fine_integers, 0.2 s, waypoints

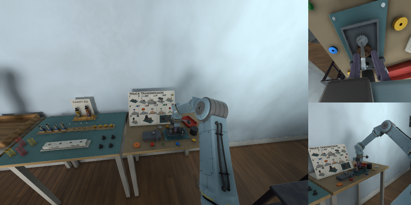R 649 -62 862, -1 0 -100, 100 0 -1, 26. Camera 30 174 1488, 86 -10 -51, -11 -99 0
64859,-6248,86237,-22120,-22213,42,2553

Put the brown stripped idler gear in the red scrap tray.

65049,-6265,85637,-22154,-22284,-51,0
